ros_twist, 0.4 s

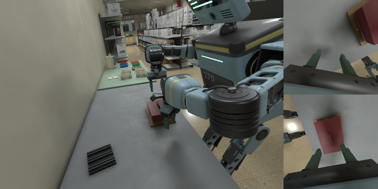R 386 -141 201, 0 0 -100, 100 0 0, 60. L 385 90 109, 1 -1 -100, -71 -71 0, 58. Base. Camera 567 631 546, -9 -90 -43, -98 15 -10

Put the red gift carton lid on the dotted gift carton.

finished: true
